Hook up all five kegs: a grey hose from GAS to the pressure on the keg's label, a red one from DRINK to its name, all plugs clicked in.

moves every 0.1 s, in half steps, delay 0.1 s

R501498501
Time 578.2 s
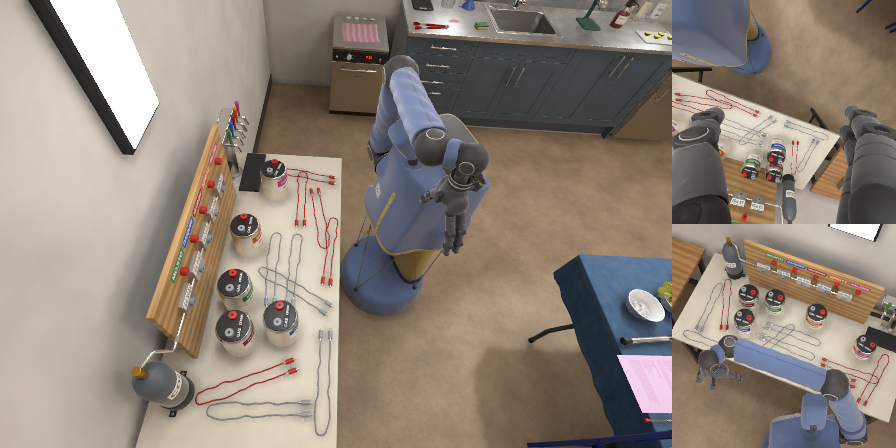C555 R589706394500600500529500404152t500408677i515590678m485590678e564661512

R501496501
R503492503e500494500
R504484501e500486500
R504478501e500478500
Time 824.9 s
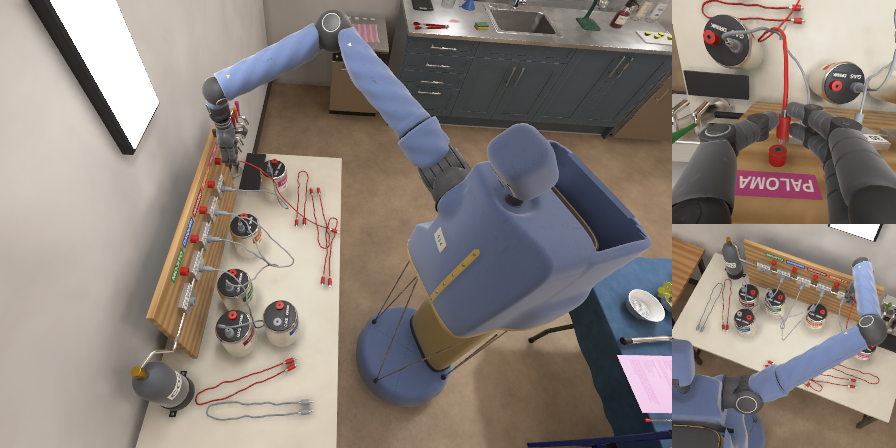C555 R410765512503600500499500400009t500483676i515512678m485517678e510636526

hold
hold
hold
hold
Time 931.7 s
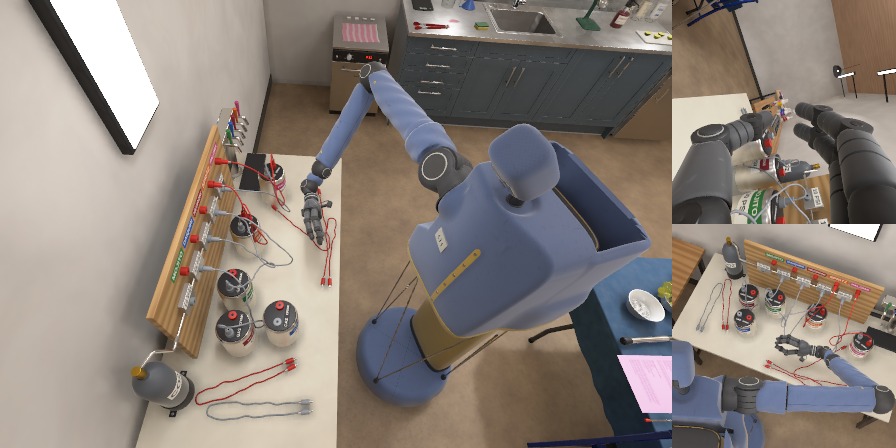C555 R499789430520501402469405493028t500474676i515524678m485524678e551699564

R508496431507454533500
R507496429505454531500e403550449
R504498429505452531500
R503498422505446534500
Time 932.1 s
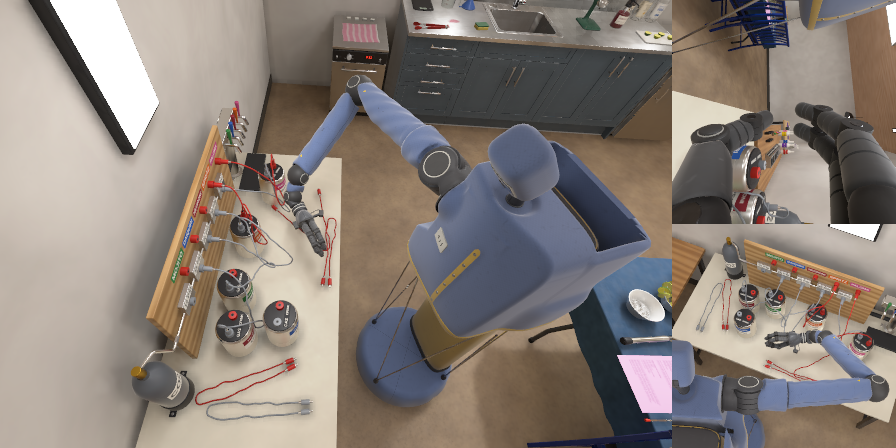C555 R502789417547511413494401485028t500474676i515524678m485524678e538709557

R500500417504444535500
R498502421504446533500
R498504426502448531500
R497504428502448531500e366490371
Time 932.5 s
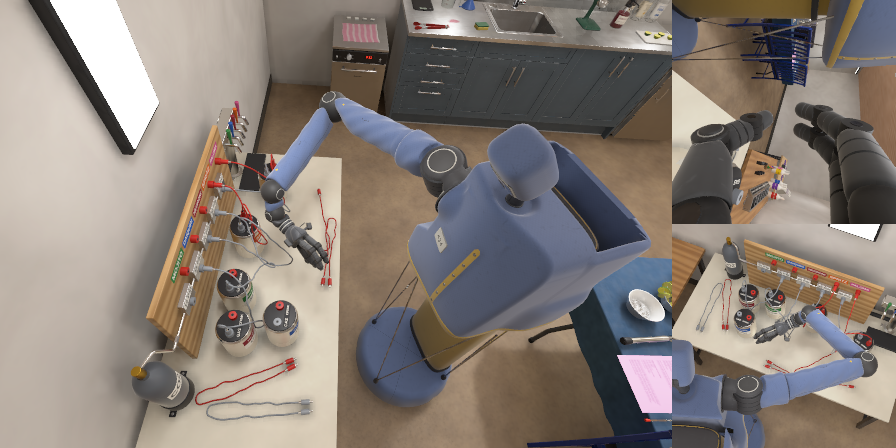C555 R502790402571526435523404486028t500474676i515524678m485524678e510717538

R495506429501450530500e375478365
R494510428501450530500
R494512428501452530500
R493516426501452530500
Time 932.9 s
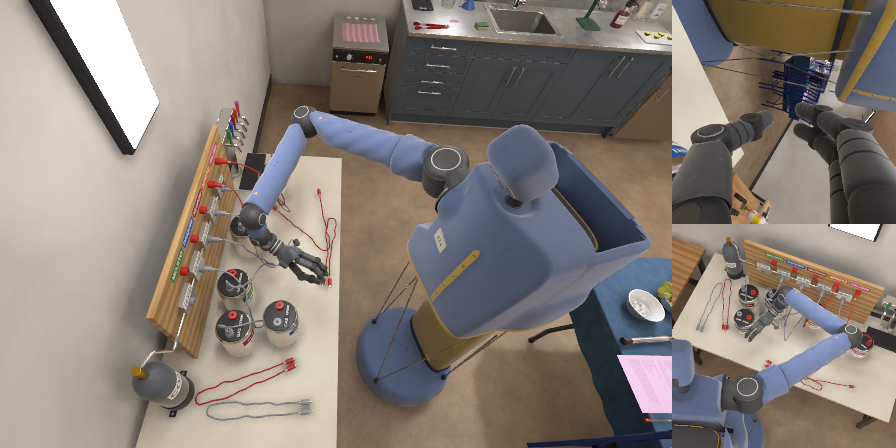C555 R502792389582540459543410497028t500474676i515524678m485524678e485715511

R491520425498452530500
R490522423497450528500
R490526423497450528500e439458336
R489530422494452528500e447458337
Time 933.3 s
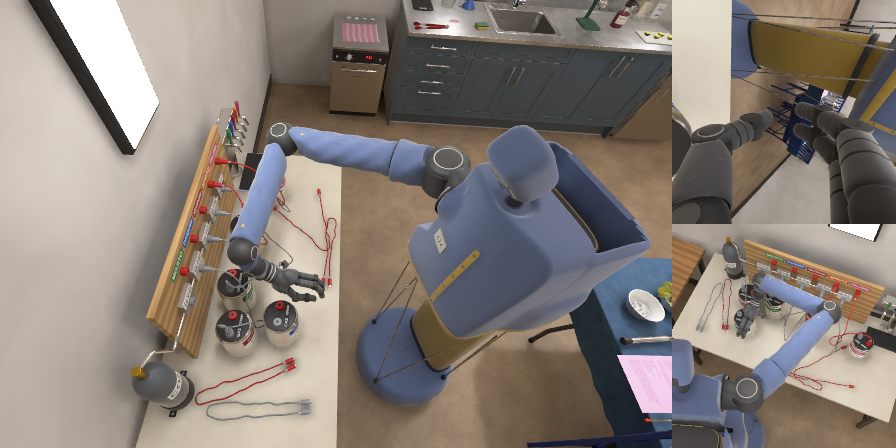C555 R499798373581558490559422519028t500474676i515524678m485524678e467709479

R487534421492452530500
R483540419490448530500
R482548415487444529500
R477554413484442529500e494468344
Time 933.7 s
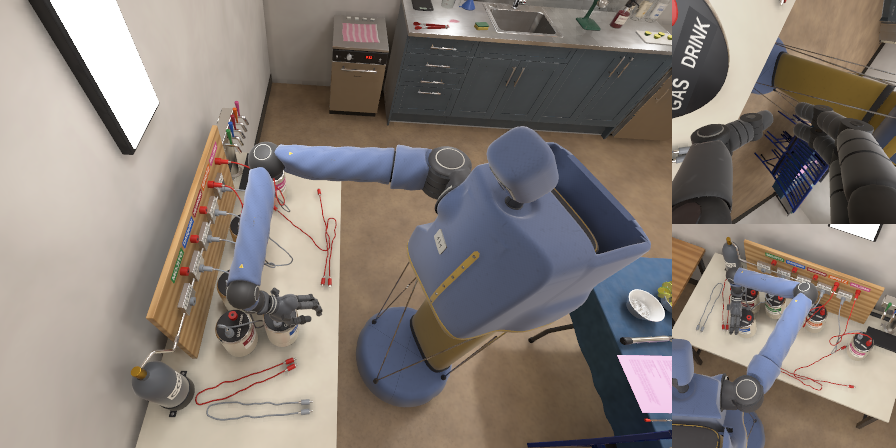C555 R496805359569572511562434542028t500474676i515524678m485524678e459702445

R476558415478440529500e501448354
R470564417474438528500e508466376
R466570424471434528500e510498404
R466580433468432528500e511516434
